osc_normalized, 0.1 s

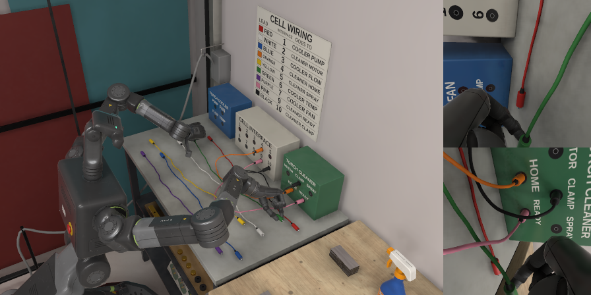R 619 -342 69, 9 -69 -72, 99 11 2, 2, tips 15 34 124, 16 58 126, 7 44 69, -10 40 61, -21 40 56. L 590 294 41, 8 71 -70, -99 12 0, 2, tips 15 -34 124, 18 -58 126, 6 -43 67, -10 -40 59, -21 -40 54. Base. Camera -131 -1243 1215, 40 70 -59, 87 -49 0

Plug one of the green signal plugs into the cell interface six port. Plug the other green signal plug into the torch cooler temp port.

[0.016, 0.119, 0.077, 0.013, -0.010, 0.093, 1.00, 0.000, 0.000, 0.000, 0.000, 0.000, 0.000, 0.000, 0.000, -0.006, 0.000, 0.000, 0.000, -0.002, 0.000, -0.008, 0.012, 0.004, 0.037, 0.002, -0.001, -0.089, 1.00, 0.000, 0.000, 0.000, 0.000, 0.000, 0.000, 0.000, 0.000, -0.012, 0.001, -0.005, -0.009, 0.000, 0.000, 0.000, 0.000, 0.000, 0.000]
